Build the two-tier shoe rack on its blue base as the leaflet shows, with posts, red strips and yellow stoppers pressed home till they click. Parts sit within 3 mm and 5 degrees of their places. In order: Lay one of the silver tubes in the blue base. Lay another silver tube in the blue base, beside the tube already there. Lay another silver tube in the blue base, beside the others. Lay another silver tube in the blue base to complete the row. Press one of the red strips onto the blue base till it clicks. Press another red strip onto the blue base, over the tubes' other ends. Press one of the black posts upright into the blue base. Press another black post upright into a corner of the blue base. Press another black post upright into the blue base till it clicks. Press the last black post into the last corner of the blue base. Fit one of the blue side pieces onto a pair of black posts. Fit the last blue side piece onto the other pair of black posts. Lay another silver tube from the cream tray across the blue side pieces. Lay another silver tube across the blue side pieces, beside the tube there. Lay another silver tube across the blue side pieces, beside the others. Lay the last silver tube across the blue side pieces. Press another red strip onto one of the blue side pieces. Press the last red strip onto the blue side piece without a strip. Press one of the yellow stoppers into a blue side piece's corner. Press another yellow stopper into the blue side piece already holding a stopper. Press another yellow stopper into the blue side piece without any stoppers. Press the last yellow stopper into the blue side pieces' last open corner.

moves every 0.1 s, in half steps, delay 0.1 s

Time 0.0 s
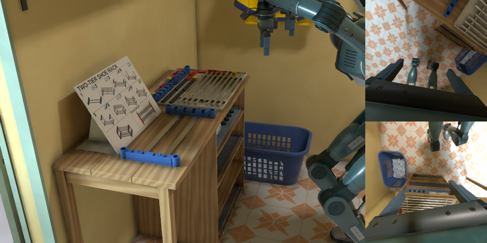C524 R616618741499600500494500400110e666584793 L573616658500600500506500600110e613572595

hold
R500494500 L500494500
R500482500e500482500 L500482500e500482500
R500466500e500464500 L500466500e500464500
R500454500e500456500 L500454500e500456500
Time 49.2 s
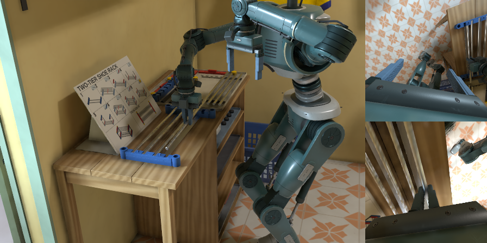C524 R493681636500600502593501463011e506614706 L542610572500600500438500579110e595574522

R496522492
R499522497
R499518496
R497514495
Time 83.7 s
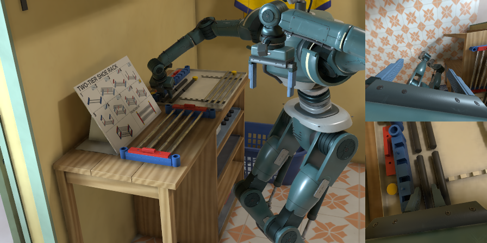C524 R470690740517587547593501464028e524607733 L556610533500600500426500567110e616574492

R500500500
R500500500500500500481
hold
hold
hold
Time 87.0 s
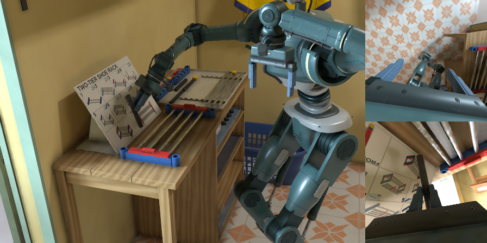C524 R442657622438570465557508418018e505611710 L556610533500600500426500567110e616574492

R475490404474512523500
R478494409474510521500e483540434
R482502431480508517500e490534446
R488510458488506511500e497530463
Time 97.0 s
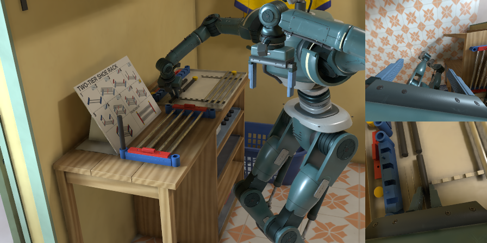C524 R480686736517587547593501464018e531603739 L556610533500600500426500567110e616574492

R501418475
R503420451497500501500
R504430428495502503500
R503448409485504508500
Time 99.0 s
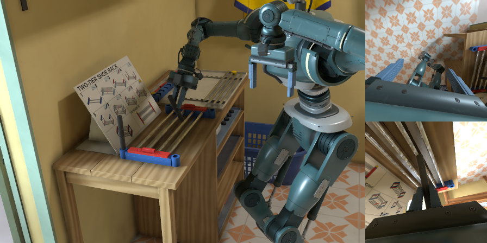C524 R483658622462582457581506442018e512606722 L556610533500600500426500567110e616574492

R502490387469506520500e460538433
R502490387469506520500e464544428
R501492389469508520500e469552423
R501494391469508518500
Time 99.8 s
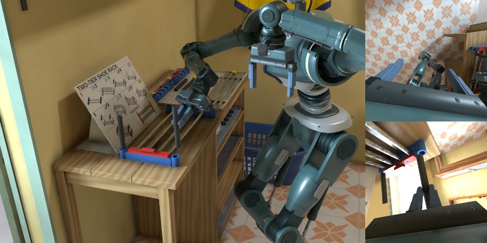C524 R484656583443551435575500434018e503627693 L556610533500600500426500567110e616574492

hold
R497500501
hold
hold
hold
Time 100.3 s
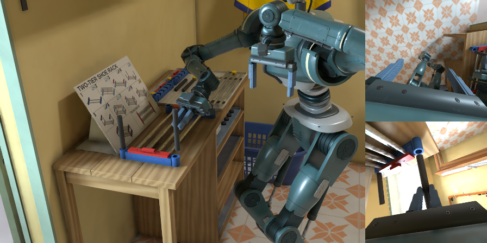C524 R484657582443550435575500434018e503628692 L556610533500600500426500567110e616574492

R490508493
R484516484
R490520486
R497522495
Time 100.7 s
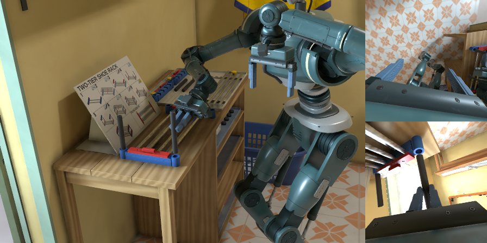C524 R482659580443550435575500434018e503629690 L556610533500600500426500567110e616574492

R500522500e503506499
R499520502e501502496
R500512500e501502498
Re502504501
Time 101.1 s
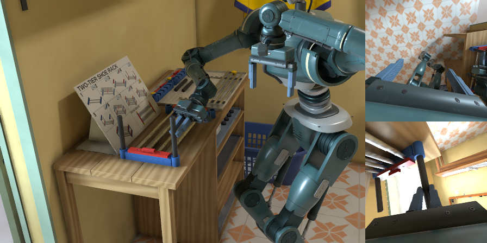C524 R482664580443550435575500434018e504631690 L556610533500600500426500567110e616574492

hold
hold
R500510500
R500520500
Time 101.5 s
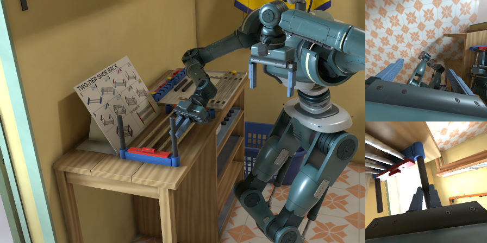C524 R482664580443550435575500434018e504631690 L556610533500600500426500567110e616574492

R500524500
R502524501
R500522500
R499524502
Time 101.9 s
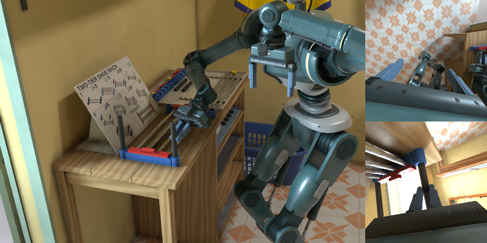C524 R482668580442548434575500434018e506634690 L556610533500600500426500567110e616574492

R499534502
R499542502
R499544502
hold
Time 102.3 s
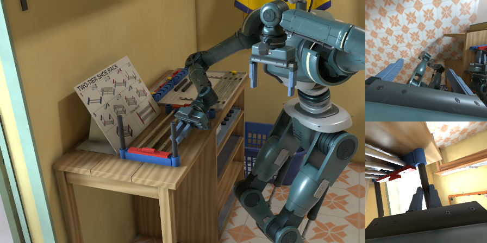C524 R482669580441545433575500434018e507636691 L557610533500600500426500567110e616574492

hold
R499524502e492490491
R499510502e488484492
R499502502e490486493
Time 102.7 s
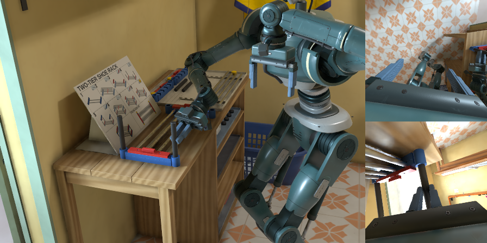C524 R482669580442547434575500434018e506635690 L556610533500600500426500567110e616574492

R500494500
hold
R500492500
hold
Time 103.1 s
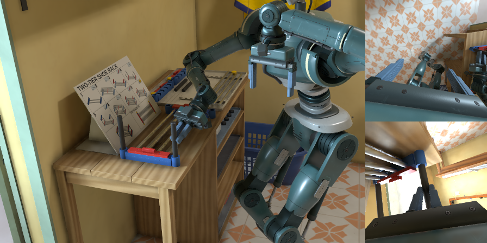C524 R482669580443550435575500434018e505633690 L556610533500600500426500567110e616574492

hold
R500500500
R500504500499500502515
hold
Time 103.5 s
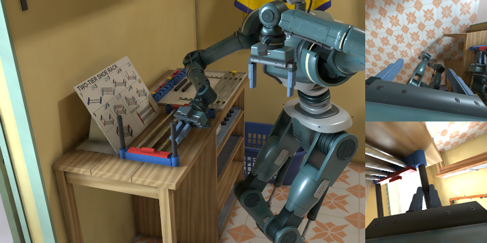C524 R482669580442549435575500434024e505634690 L556610533500600500426500567110e616574492

R502504501
hold
R501502503
R507488511
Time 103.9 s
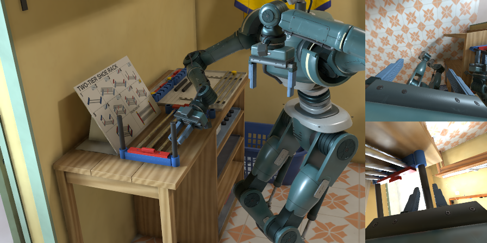C524 R482669580443549435575500434033e505634690 L556610533500600500426500567110e616574492

R514472517
R514450517
R511432512e486464510
R505424506e481454500
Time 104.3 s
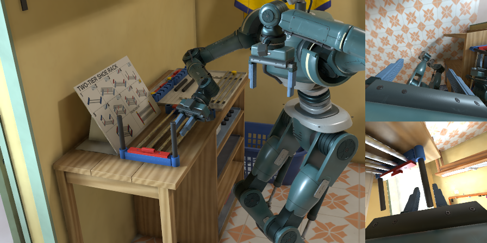C524 R485659583443549435575500434033e504629693 L556610533500600500426500567110e616574492

R502428501
R500442500
R500462500
R498482499
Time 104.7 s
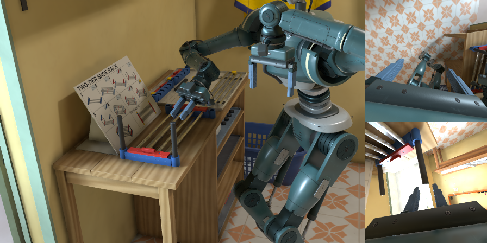C524 R485646584443549435575500434033e501622693 L556610533500600500426500567110e616574492

hold
R501498498
hold
R500500500
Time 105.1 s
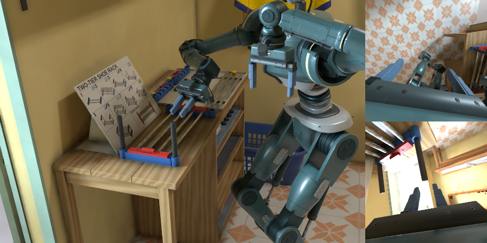C524 R485645583443549435575500434033e501622693 L556610533500600500426500567110e616574492

B498497500
B496493499
B493489498
B490484497
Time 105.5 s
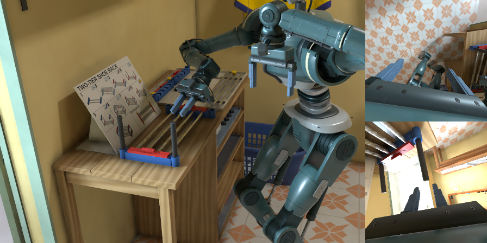C524 R486645587442549435575500434033e502622696 L557610536500600500426500567110e616574495

B487480497
B484476496
B482473496
B480470495
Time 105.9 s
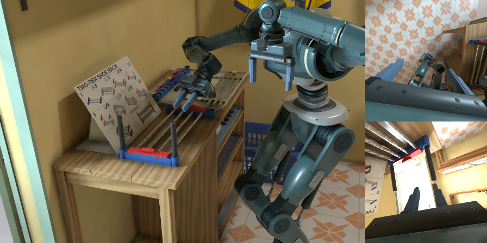C524 R488645600442549436574500433033e506622709 L559610548500600500427500568110e618574507

B479468495
B478466495
B477464495
B476464494
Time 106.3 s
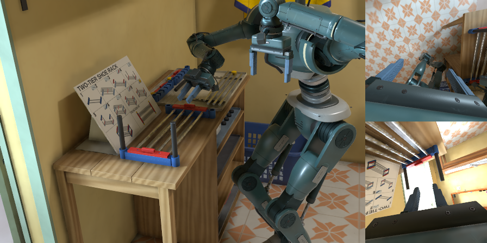C524 R492645619441549436573500432033e511622728 L562610567500600500428500569110e620574524

B476464494
B476464494
B477465495
B478467495
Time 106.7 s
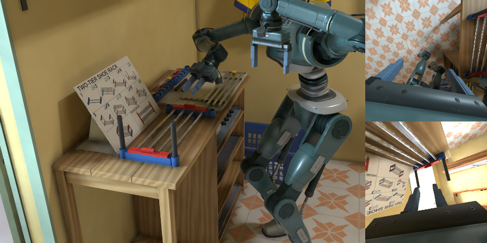C524 R497645640440549437572500430033e518622749 L565610586500600500429500571110e623574543

B480469495
B482471495
B484474496
B486478497
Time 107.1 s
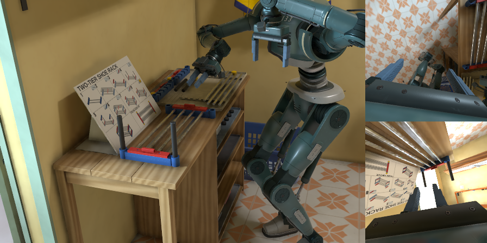C524 R500645657439549438571500429033e523622765 L568610602500600500430500572110e625574557

B488483497
B491487498
B494491499
B497495499
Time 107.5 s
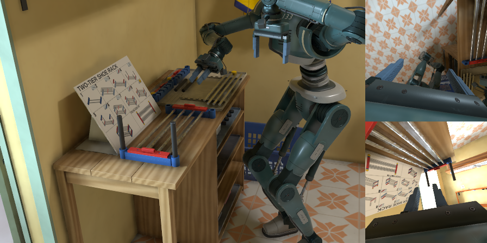C524 R503645665438549439570500429033e526622773 L570610609500600500431500572110e627574564

hold
hold
hold
hold
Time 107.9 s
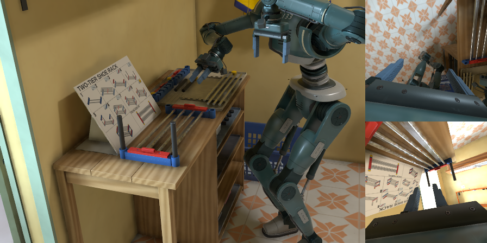C524 R502645665438549439570500429033e526622773 L570610610500600500431500572110e627574565

R499500504
R497506518506498495500
R494516538513496492496
R492522560521494488500
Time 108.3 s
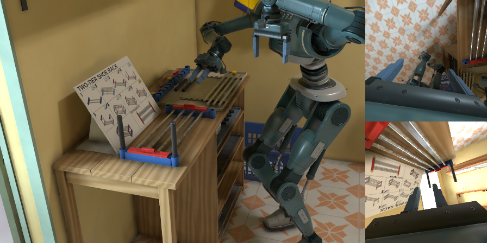C524 R502647669441554440571501430032e527620777 L570610610500600500431500572110e627574565

R488530578526494483500
R486530584529494482500
R488532586529494480500
R488532586529492480500e520460544
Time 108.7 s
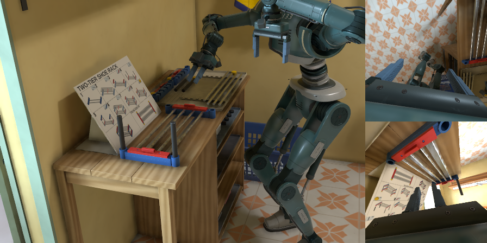C524 R499653688452573451575506434029e531612789 L570610610500600500431500572110e627574565

R488530586529492480500
R487530588529492480500
R487530588531492480500
R488528586531494482500
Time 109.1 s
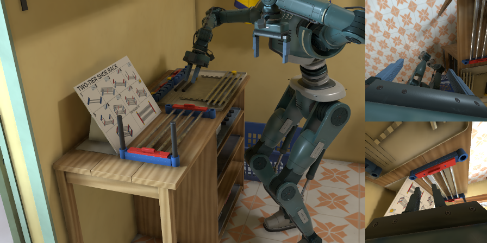C524 R496660707466588467580508441029e535606797 L570610610500600500431500572110e627574565

R490528587529494482500
R487528588529492480500
R487528588529492480500
R489526589531492482500e501488503
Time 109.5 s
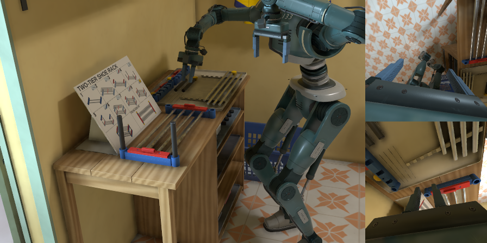C524 R493666727482597486584508447029e538604800 L570610610500600500431500572110e627574565

R488526591531494482500
R487524588529494482500
R487524588529492482500
R487524588531492482500
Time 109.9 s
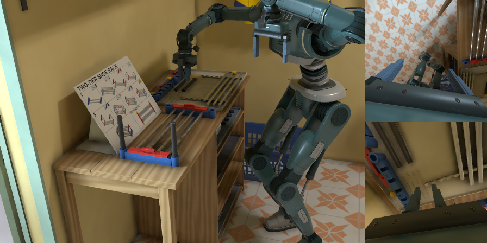C524 R491672747496600508588507454029e538603801 L570610610500600500431500572110e627574565

R487524588531494482500
R486524590529494482500
R487522588529492482500e488500486
R488522586529492482500
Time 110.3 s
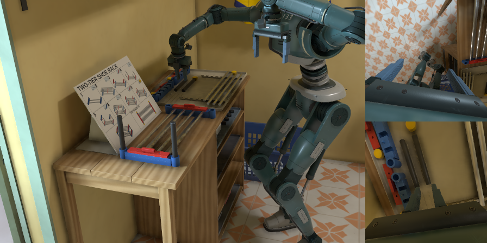C524 R488677766509595530592504460029e536604798 L570610610500600500431500572110e627574565

R486518579528494484500
R490514564523494486500
R493510542515496492500
R496504520508498496500
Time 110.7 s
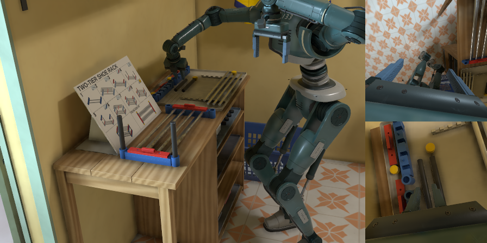C524 R486680781517587546593501464029e534606795 L570610610500600500431500572110e627574565

R498500506
R500500500
hold
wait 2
R500516500
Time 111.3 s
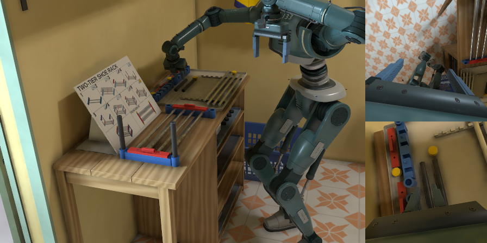C524 R485680781517587547594500465029e534606795 L570610610500600500431500572110e627574565

R500530500
R498534499
R498532499
R501528498
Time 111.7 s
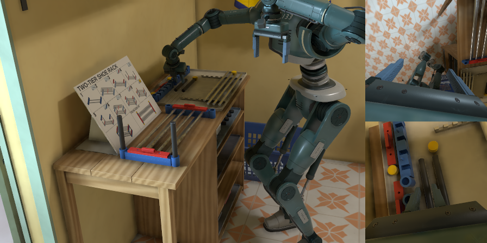C524 R485687781518587547593500465029e533609793 L570610610500600500431500572110e627574565

R500524500
hold
R500504500
hold
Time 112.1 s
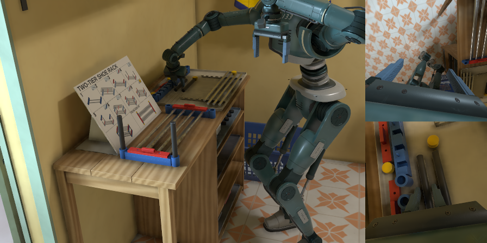C524 R485690781517587547594500465029e532610792 L570610610500600500431500572110e627574565

R500500500500500500480
hold
hold
hold
hold
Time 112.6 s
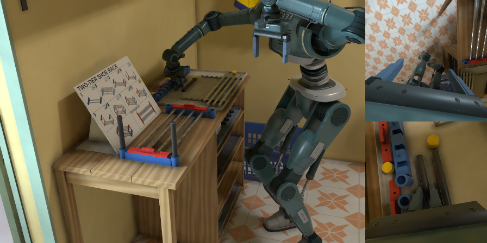C524 R485691781517587547594500465018e532610792 L570610610500600500431500572110e627574565

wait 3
R501478498
R499456496e503474509
R497440476
R493434454497500501500
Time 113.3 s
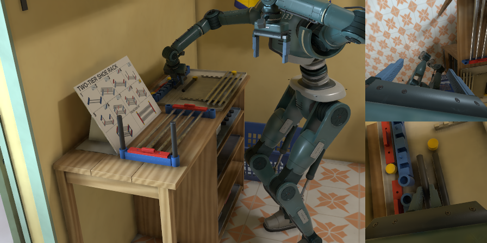C524 R485682779517587547594501465018e533606793 L570610610500600500431500572110e627574565

R491446441488500505500
R492464439479502508500
R493476443472502510500
R490482445467500513500
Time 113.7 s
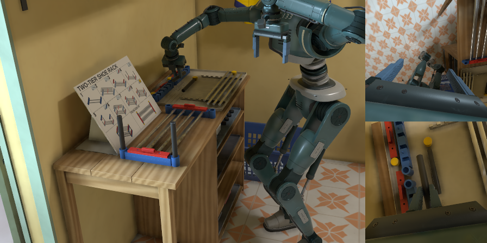C524 R484674767513592536593501464018e533603794 L570610610500600500431500572110e627574565

R491484443467500513500
R491484443467500513500
R489484442464500514500
R490486445465500512500e514498517
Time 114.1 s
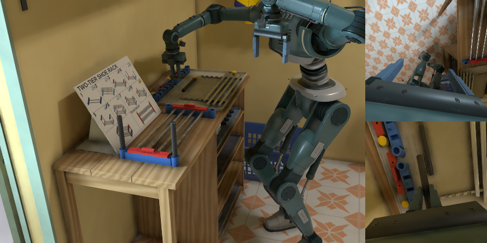C524 R481670755504599511593501464018e536603798 L570610610500600500431500572110e627574565

R491486443467500513500e512498514
R491486443466500515500e512502514
R491486443467500513500e514506515
R491484443465500512500e511506512
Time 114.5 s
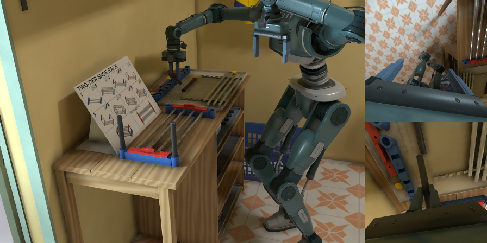C524 R479667742493599485593501464018e538604800 L570610610500600500431500572110e627574565

R489484442465500512500
R491484443466500515500
R491484443466500515500
R491484443465500512500
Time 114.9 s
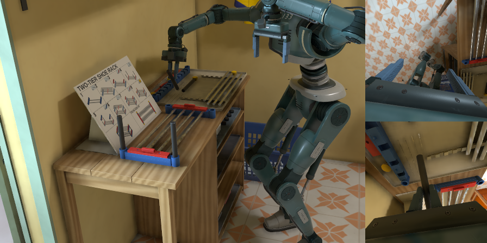C524 R477663729484590460593501464018e540606803 L570610610500600500431500572110e627574565

R491484443465500512500
R491484443467502513500
R493482443466500515500
R493484443466500515500
